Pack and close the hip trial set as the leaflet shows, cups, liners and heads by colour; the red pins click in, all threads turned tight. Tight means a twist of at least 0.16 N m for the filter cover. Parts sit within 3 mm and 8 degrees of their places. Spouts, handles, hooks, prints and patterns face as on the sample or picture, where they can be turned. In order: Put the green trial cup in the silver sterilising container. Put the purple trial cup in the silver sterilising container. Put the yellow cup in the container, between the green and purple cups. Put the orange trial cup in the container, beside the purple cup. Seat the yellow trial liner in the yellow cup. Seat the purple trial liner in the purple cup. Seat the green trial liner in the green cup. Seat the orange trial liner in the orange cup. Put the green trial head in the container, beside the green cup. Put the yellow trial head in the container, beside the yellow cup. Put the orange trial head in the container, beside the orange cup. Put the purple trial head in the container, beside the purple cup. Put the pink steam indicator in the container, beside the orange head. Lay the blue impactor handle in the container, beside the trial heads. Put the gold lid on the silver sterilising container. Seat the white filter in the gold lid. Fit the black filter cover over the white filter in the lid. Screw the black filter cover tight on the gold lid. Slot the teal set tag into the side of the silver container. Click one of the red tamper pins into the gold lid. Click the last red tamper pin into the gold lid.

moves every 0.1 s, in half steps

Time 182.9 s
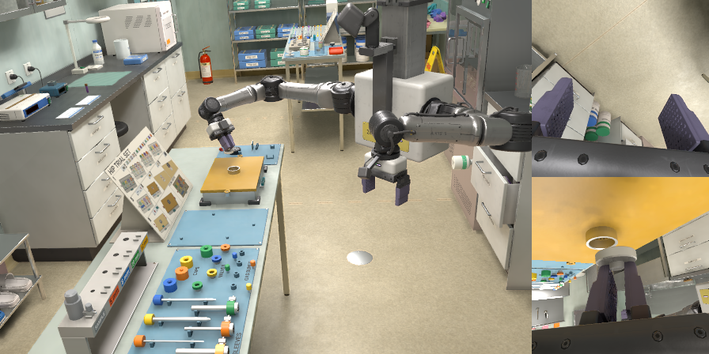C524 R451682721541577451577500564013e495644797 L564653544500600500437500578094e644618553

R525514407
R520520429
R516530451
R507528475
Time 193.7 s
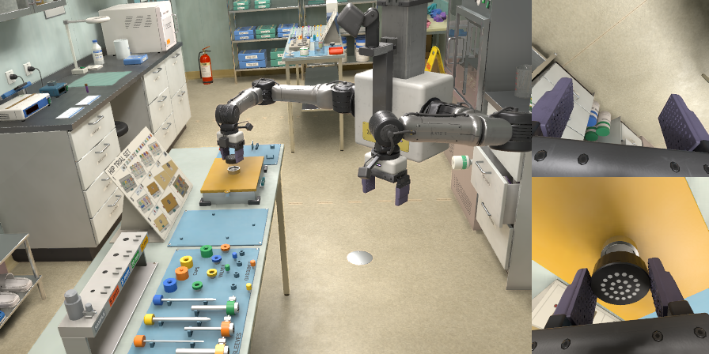C524 R453688710500600500582500443058e486643785 L564653544500600500437500578094e644618553

hold
R500502500
R499514502
R499528502
R500536500
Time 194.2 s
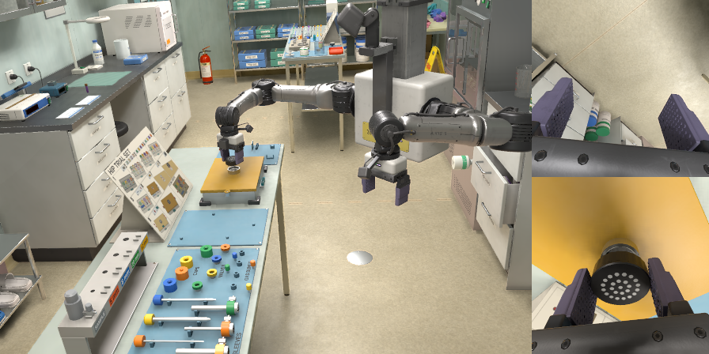C524 R452691710500600500582499443058e486644785 L564653544500600500437500578094e644618553

R500538500
R500530500
R500522500
hold
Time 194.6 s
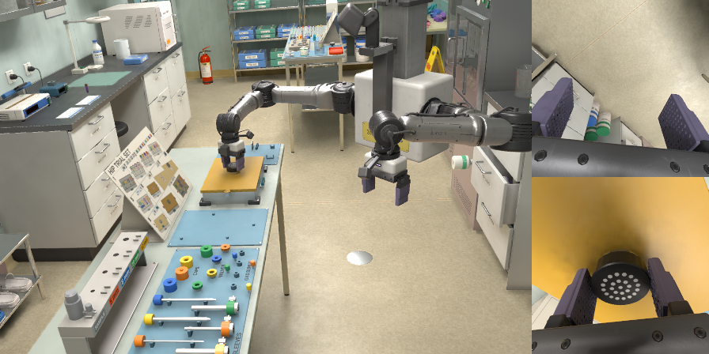C524 R452697710500600500582499443058e486646785 L564653544500600500437500578094e644618553

hold
hold
R498504499500516500500
R498508499500536500500
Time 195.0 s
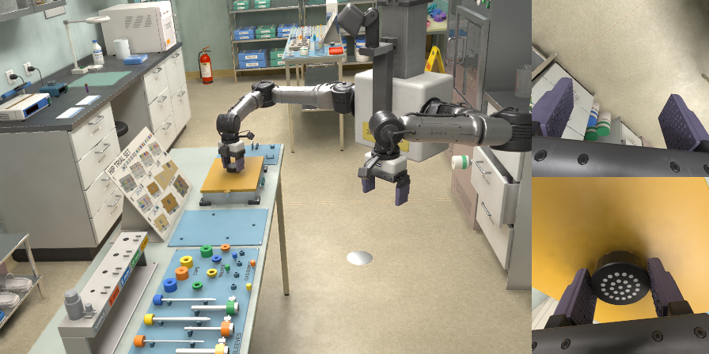C524 R452697710500600500578500437058e486646784 L564653544500600500437500578094e644618553

R498508499500568500500
R500508500500596500500
R500508500500612500500e498496499
R500508500500614500500
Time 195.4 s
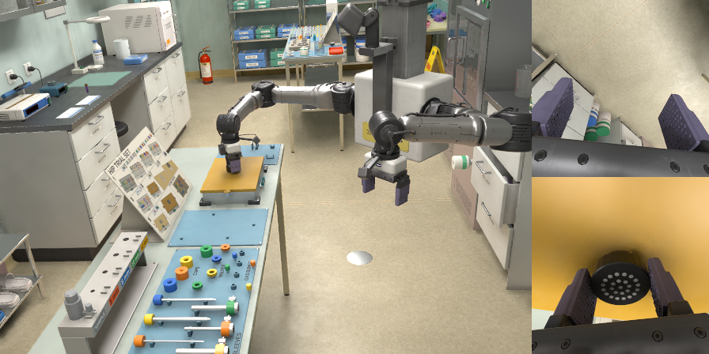C524 R452697710500600500533500406058e486646784 L564653544500600500437500578094e644618553

R500508500500616500500
R499506502500616500500
R499506502500616500500
R499506502500614500500
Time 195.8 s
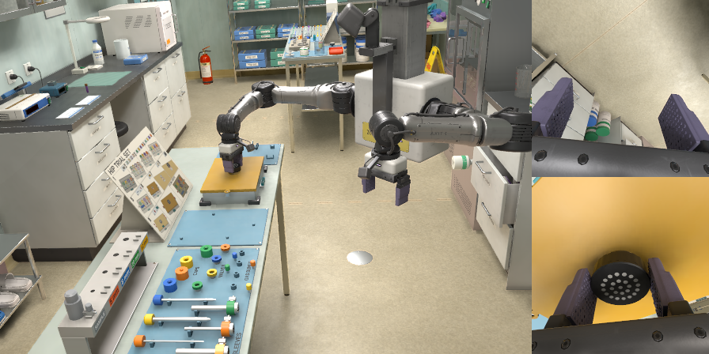C524 R452698710500600500445500416058e486646785 L564653544500600500437500578094e644618553

R499506502500614500500
R499506502500614500500
R499506502500616500500e498494499
R499506502500616500500
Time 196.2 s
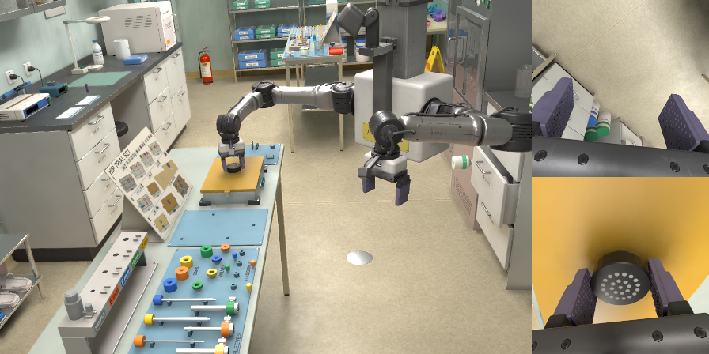C524 R452698710500600500404500471058e486646784 L564653544500600500437500578094e644618553

R500506503500616500500
R500506503500614500500
R500506503500614500500
R500504503500616500500
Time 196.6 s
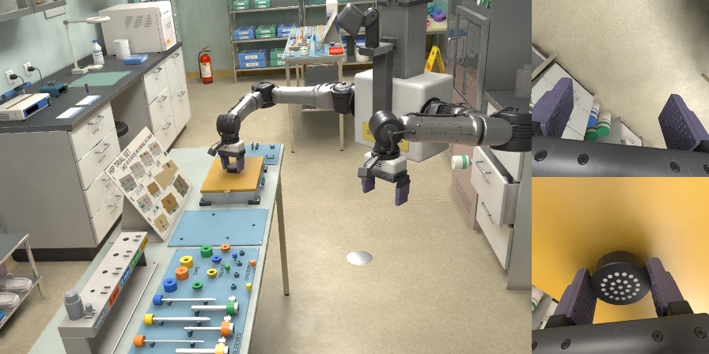C524 R452698710500600500418500557058e486646784 L564653544500600500437500578094e644618553

R502504501500616500500
R502504501500616500500
R502504501500616500500e498494499
R502504501500614500500
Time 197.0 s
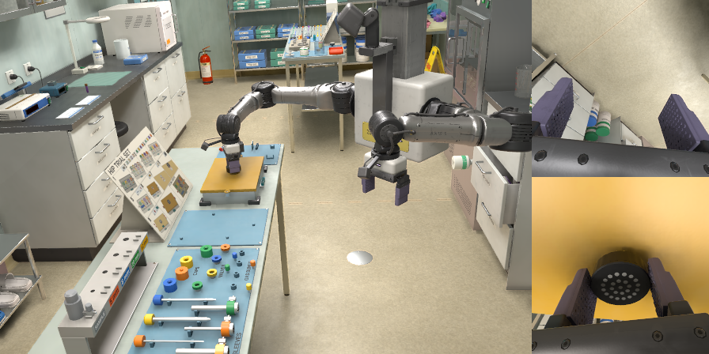C524 R452698710500600500475500597058e486647784 L564653544500600500437500578094e644618553

R502504501498614499500
R502504501498614499500
R502504501500616500500
R502504501500616500500
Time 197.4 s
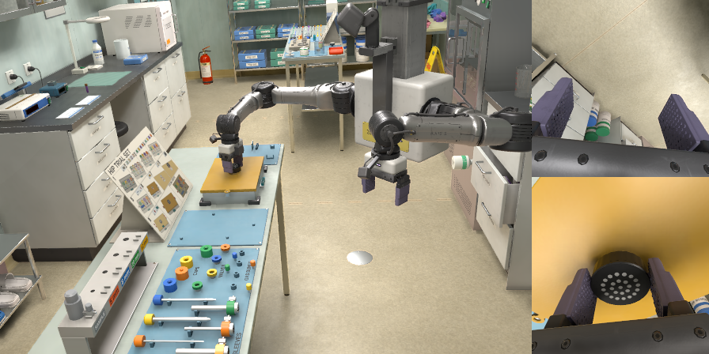C524 R452698710500600500552500585058e486647784 L564653544500600500437500578094e644618553

R503504500500616500500
R503504500500614500510e498494499
R501502498500614500506
R500502500500608500500
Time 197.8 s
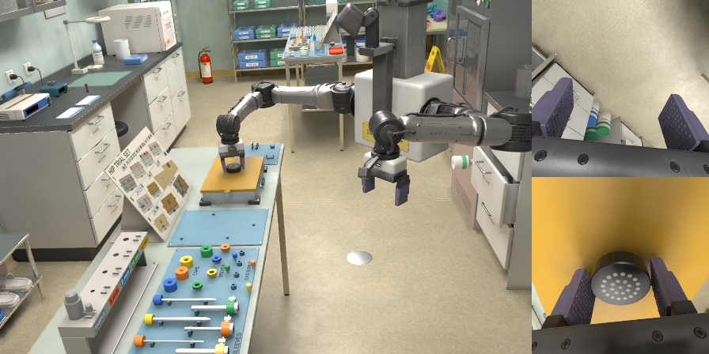C524 R452698710500600500598500521062e486646784 L564653544500600500437500578094e644618553

R500502500500570500500
R500500500499528502500
hold
R500500500500500500500
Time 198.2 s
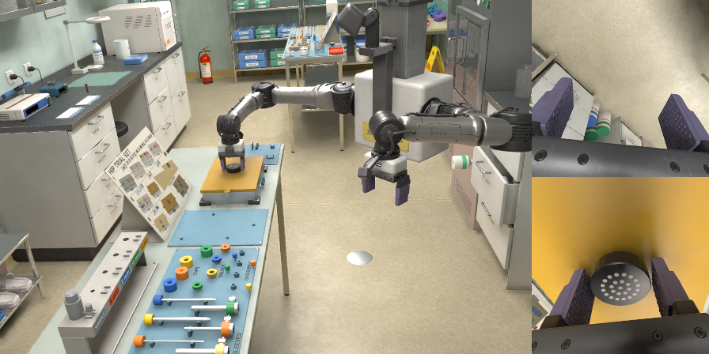C524 R452698710500600500599500490064e486647784 L564653544500600500437500578094e644618553

hold
R500500500
hold
hold
R500500500500456500500
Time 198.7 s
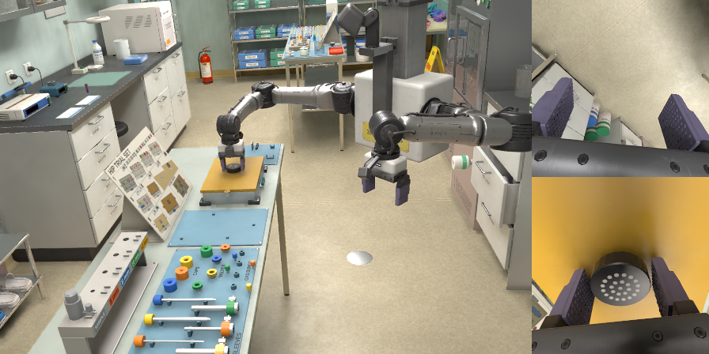C524 R452698710500600500600500492064e486647784 L564653544500600500437500578094e644618553

R500500500500412500500
R500500500500390500500
R500500500500388500500
R500500500500388500500
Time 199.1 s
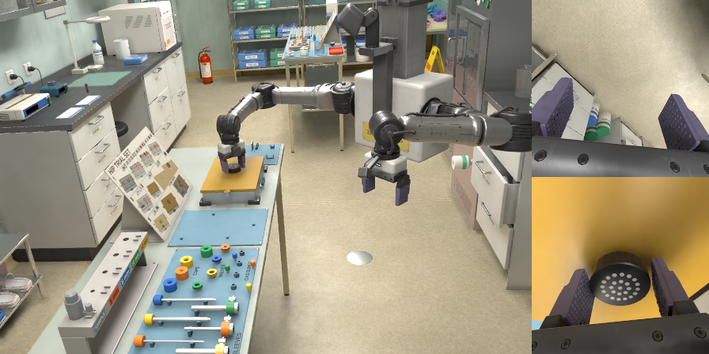C524 R452698710500600500577500564064e486647784 L564653544500600500437500578094e644618553

R500500500500388500500e498492499
R500500500500388500500
R500500500500388500500
R500500500500388500500
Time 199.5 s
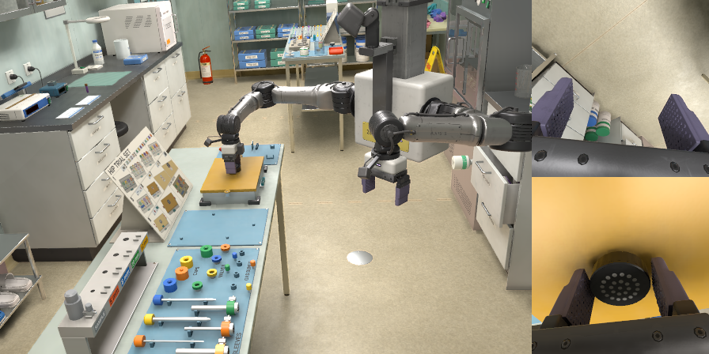C524 R452698710500600500509500600064e486646784 L564653544500600500437500578094e644618553

R500500500500388500500
R500500500500388500500
R500500500500388500500
R500500500500388500500
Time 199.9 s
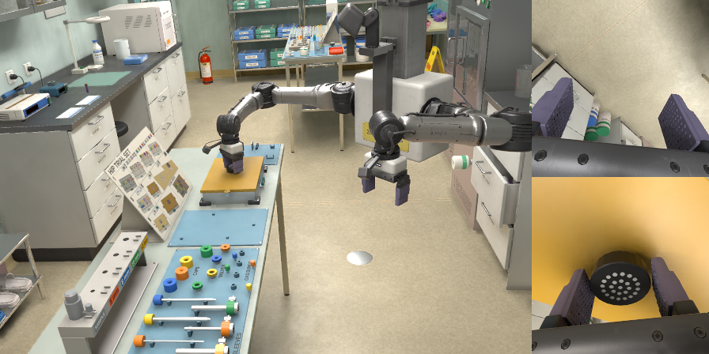C524 R452698710500600500435500576064e486647785 L564653544500600500437500578094e644618553

R500500500500388500500e498494499
R500500500500388500500
R500500500500388500500
R500500500502388501500
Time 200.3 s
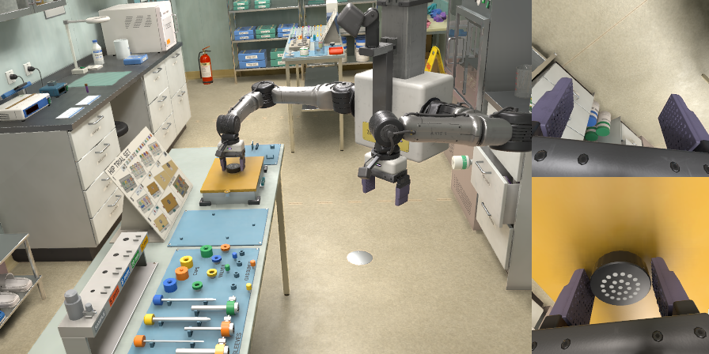C524 R452698710500600500400500507064e486646784 L564653544500600500437500578094e644618553

R500500500502386501500
R500500500500388500500
R500500500500388500500e498492499
R500500500500388500500
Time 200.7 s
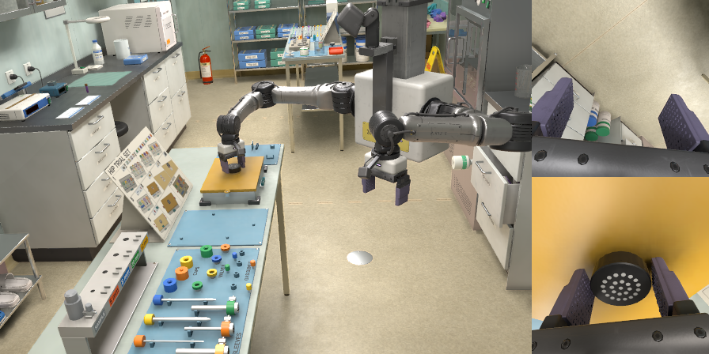C524 R452698710500600500425500434064e486646784 L564653544500600500437500578094e644618553

R500500500500388500500
R500500500500388500500
R500500500500388500500
R500500500500388500500
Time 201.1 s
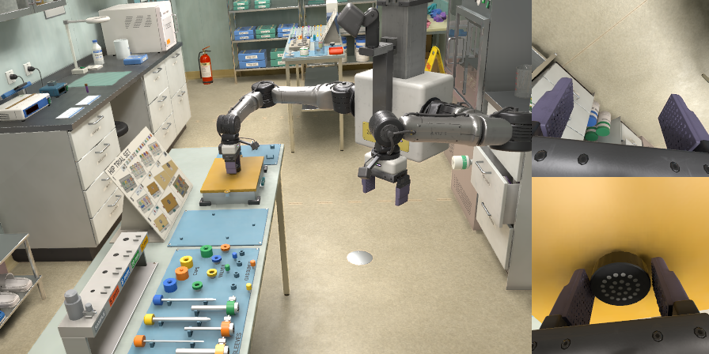C524 R452698710500600500495500400064e486646784 L564653544500600500437500578094e644618553

R500500500500396500500
R500500500500432500500
hold
R500500500500496500500
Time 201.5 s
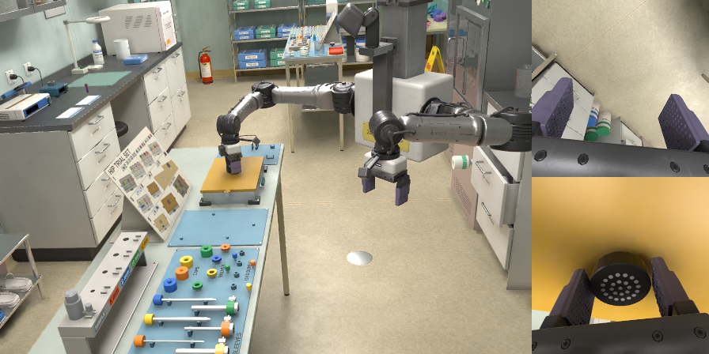C524 R452698710500600500535500406064e486646784 L564653544500600500437500578094e644618553

R500500500500500500488
hold
hold
hold
hold
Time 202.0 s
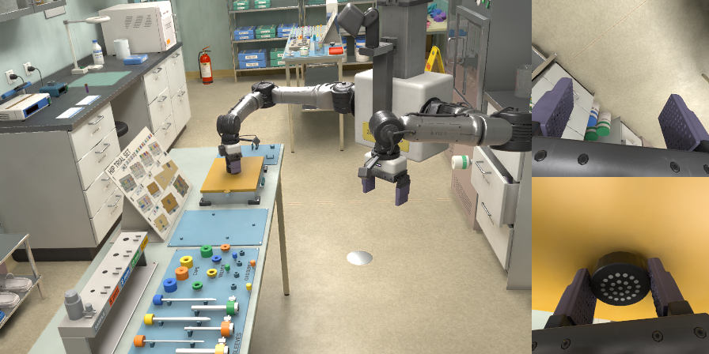C524 R452698710500600500535500406058e486646784 L564653544500600500437500578094e644618553

hold
R500500500500504500500
R500502500500516500500
R500504500500536500500
R500504500500568500500e498494499
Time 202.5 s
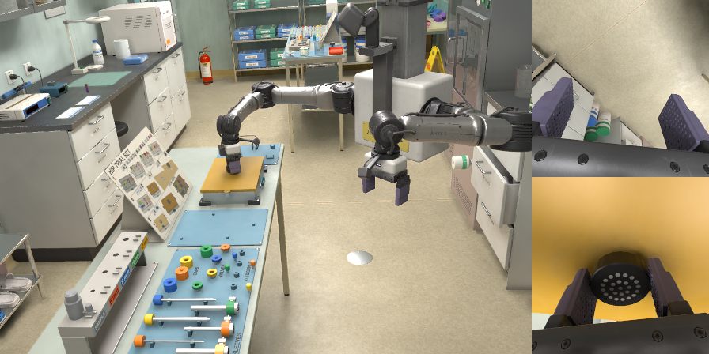C524 R452698710500600500523500403057e486647784 L564653544500600500437500578094e644618553

R500504500500596500500
R500504500500612500500
R500504500500616500500
R500504500500616500500
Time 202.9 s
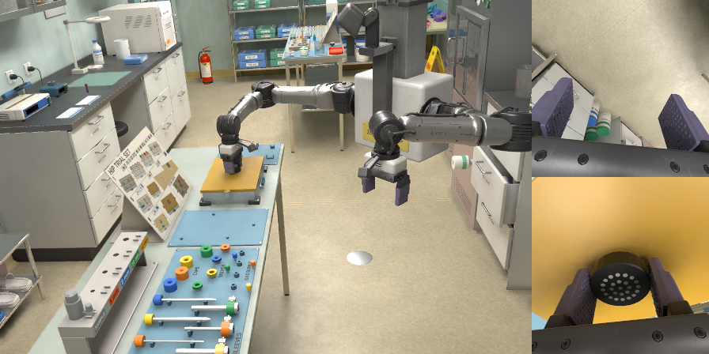C524 R452698710500600500452500412057e486646784 L564653544500600500437500578094e644618553

R500504500500616500500
R500504500500616500500
R500504500500616500500e498496499
R500502500500616500500
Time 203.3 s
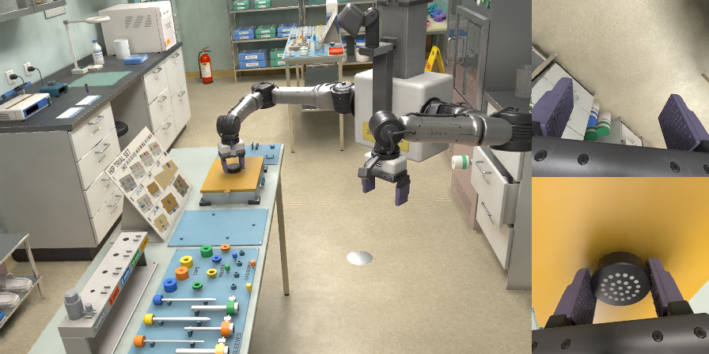C524 R452699710500600500403500475057e486646784 L564653544500600500437500578094e644618553

R502502501500616500500
R502502501500616500500
R502502501500614500500
R502502501500616500500
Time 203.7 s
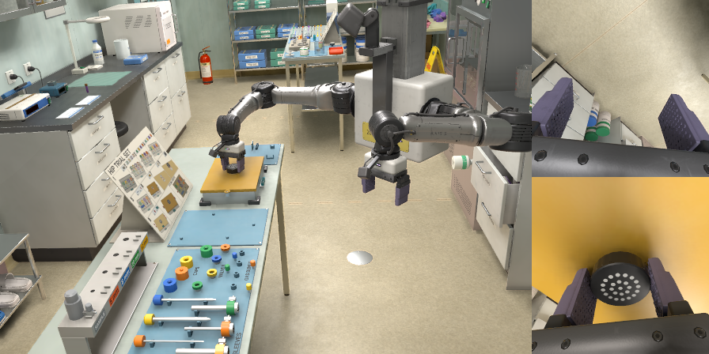C524 R452699710500600500415500553057e486647784 L564653544500600500437500578094e644618553

R500502500500616500500e498494499
R500502500500616500500
R500502500500616500500
R500502500500614500500
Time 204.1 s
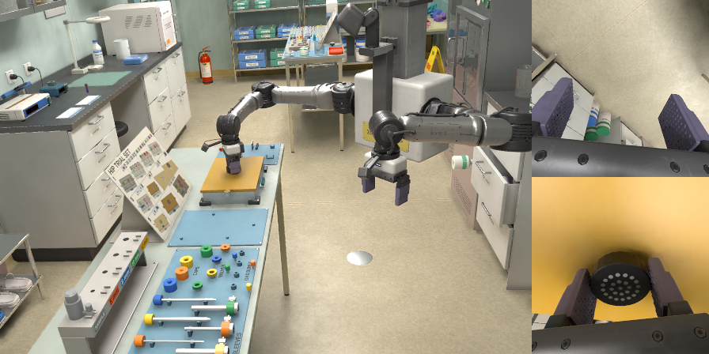C524 R452699710500600500481500598057e486646784 L564653544500600500437500578094e644618553

R500502500500614500500
R500500500500616500500
R500500500500616500510
R500500500500614500506
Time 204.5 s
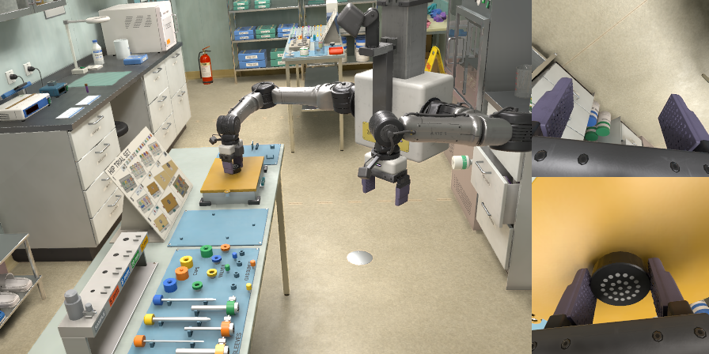C524 R452699710500600500559500581057e486647784 L564653544500600500437500578094e644618553

R500500500500606500500e498492499
R500500500500570500500
R500500500500530500500
hold
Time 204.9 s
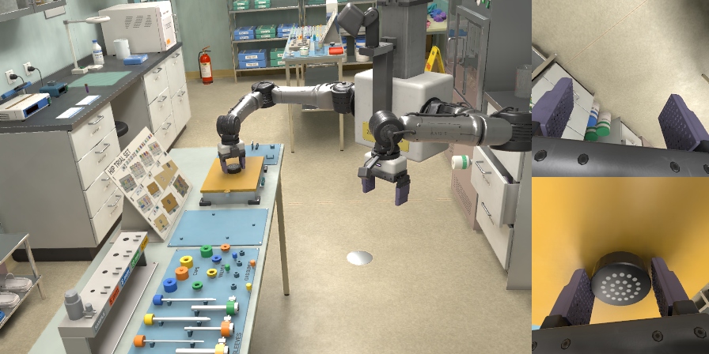C524 R452699710500600500591500541063e486646784 L564653544500600500437500578094e644618553

hold
hold
hold
R500500500500454500500
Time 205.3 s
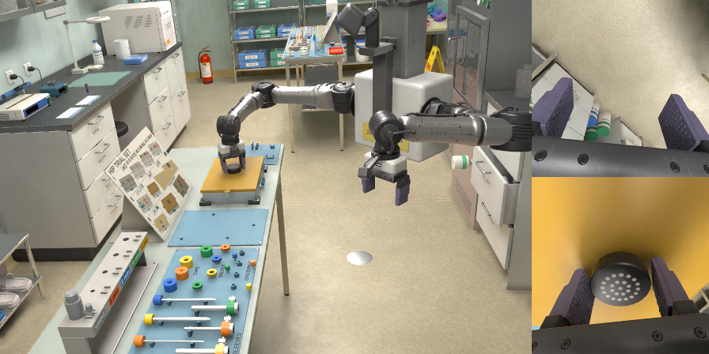C524 R452699710500600500590500543063e486646784 L564653544500600500437500578094e644618553

R500500500500410500500
R500500500500386500500
R500500500500386500500
R500500500500386500500
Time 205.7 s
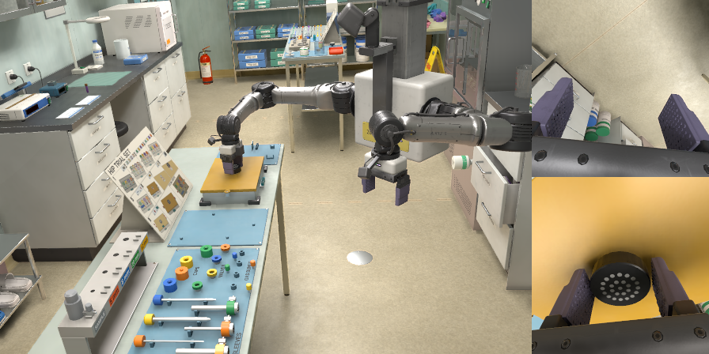C524 R452699710500600500542500591063e486647784 L564653544500600500437500578094e644618553

R500500500500388500500
R500500500500386500500
R500500500500386500500e498494499
R500500500500386500500
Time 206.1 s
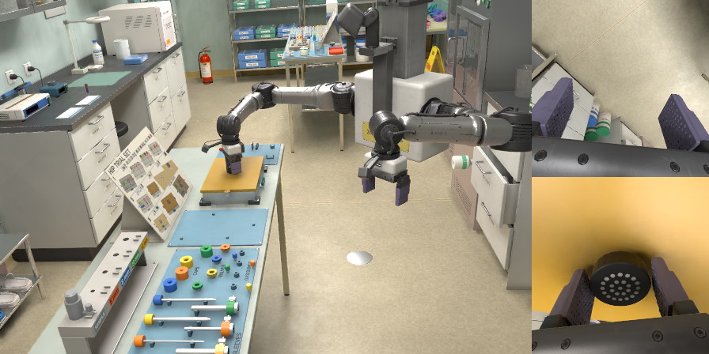C524 R452699710500600500455500589063e486647784 L564653544500600500437500578094e644618553

R500498500500386500500
R500500500500386500500
R500500500500386500500
R500502500500386500500
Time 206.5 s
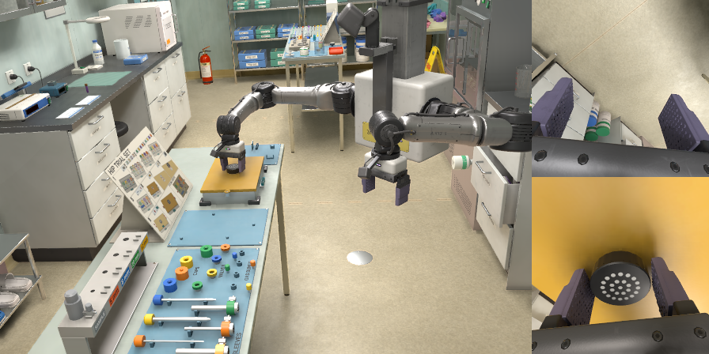C524 R452699710500600500404500529063e486647784 L564653544500600500437500578094e644618553

R500500500500386500500e498494499
R500500500500388500500
R500498500500386500500
R500502500500386500500
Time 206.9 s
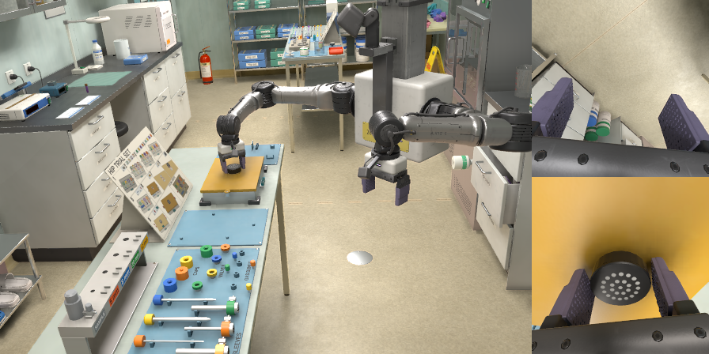C524 R452699710500600500413500451063e486646784 L564653544500600500437500578094e644618553

R500500500500386500500
R500500500500388500500
R500500500500386500500
R500500500500386500500e498492499
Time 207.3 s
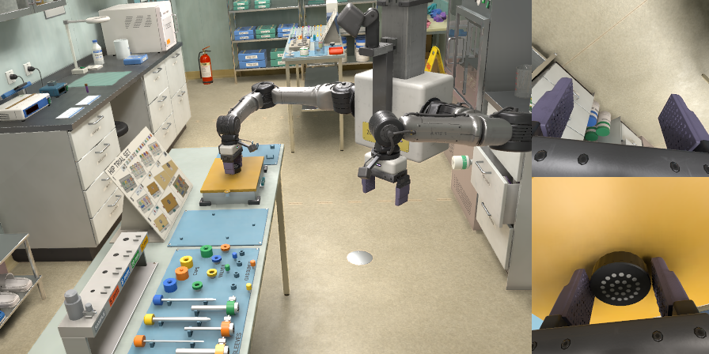C524 R452699710500600500475500403063e486647784 L564653544500600500437500578094e644618553

R500500500500386500500
R500500500499388502500
R500500500500386500500
R500500500500386500500
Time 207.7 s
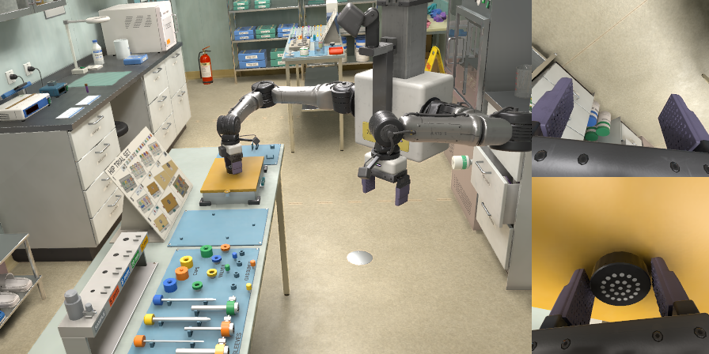C524 R452699710500600500553500415063e486646784 L564653544500600500437500578094e644618553

R500500500500394500500
R500500500500432500500
R500500500500472500500
R500500500
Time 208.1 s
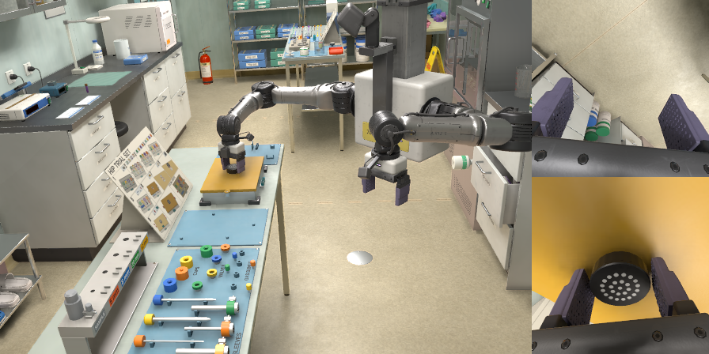C524 R452699710500600500582500443063e486646784 L564653544500600500437500578094e644618553

R500500500500500500489
hold
hold
hold
hold
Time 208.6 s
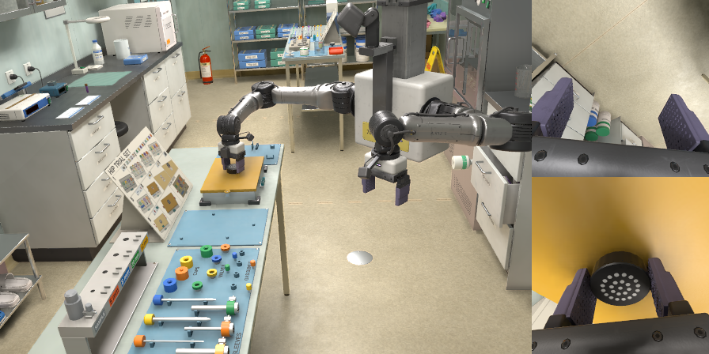C524 R452699710500600500582500443058e486646784 L564653544500600500437500578094e644618553

hold
R500500500500502500494
R500502500500516500500
R500504500500536500500
R500504500500570500500
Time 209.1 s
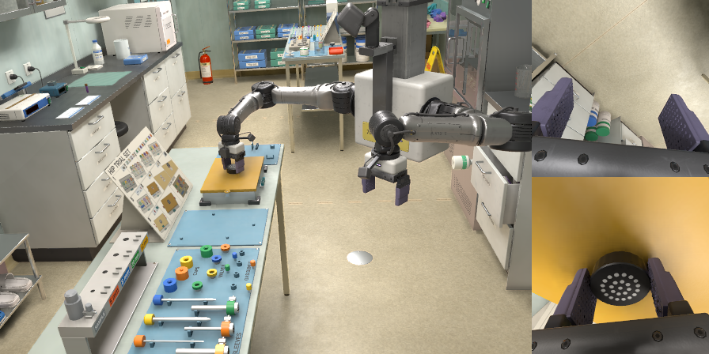C524 R452699710500600500575500434058e486647784 L564653544500600500437500578094e644618553

R500504500500598500500e498496499
R500504500500616500500
R500504500500618500500
R500504500500618500500
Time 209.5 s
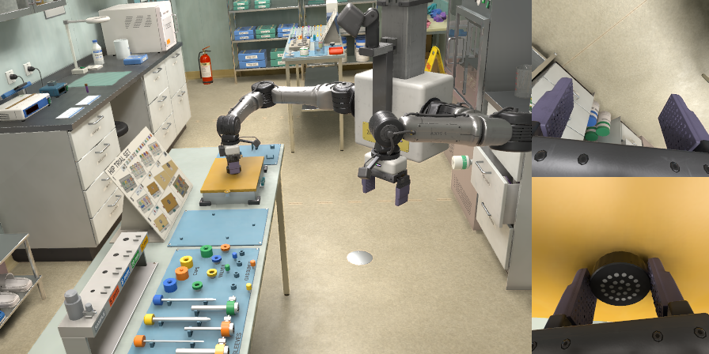C524 R452699710500600500510500400058e486646784 L564653544500600500437500578094e644618553

R500504500500618500500
R500504500500618500500
R500504500500620500500e498494499
R500502500500620500500
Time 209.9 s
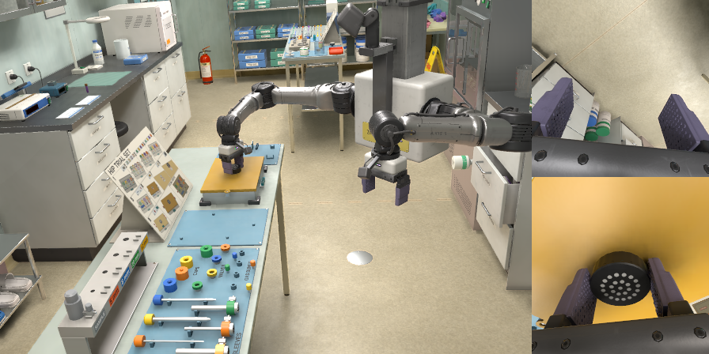C524 R452699710500600500433500426058e486647784 L564653544500600500437500578094e644618553

R500502500500618500500
R500502500500618500500
R500502500500618500500
R500502500500618500500
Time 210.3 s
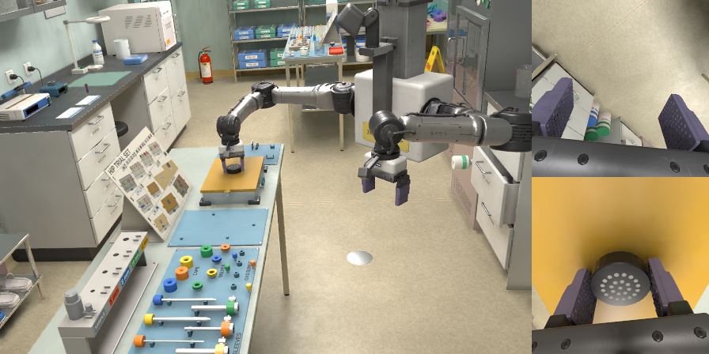C524 R452699710500600500401500490058e486647784 L564653544500600500437500578094e644618553

R500502500500618500500
R500502500500618500500e498494499
R500502500500618500500
R500502500500618500500
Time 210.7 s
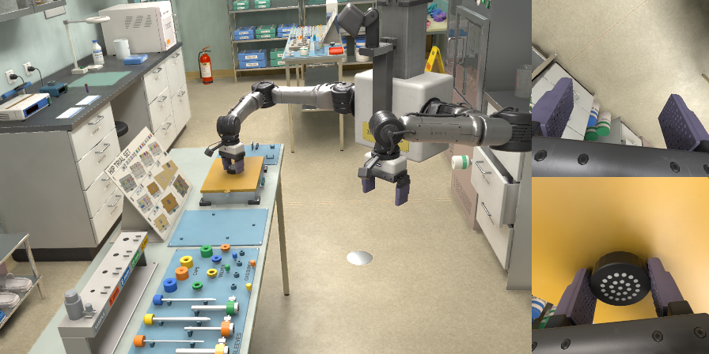C524 R452699710500600500433500574058e486646784 L564653544500600500437500578094e644618553

R500502500500618500500
R500500500500618500500
R500500500500618500510
R500500500500616500506
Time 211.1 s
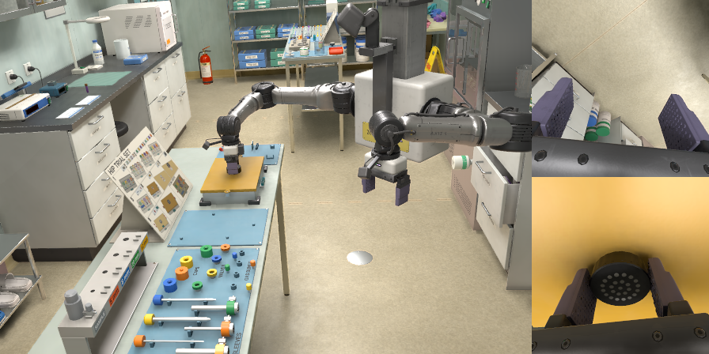C524 R452699710500600500510500599058e486647784 L564653544500600500437500578094e644618553

R500500500500610500500
R500500500500572500500
hold
hold
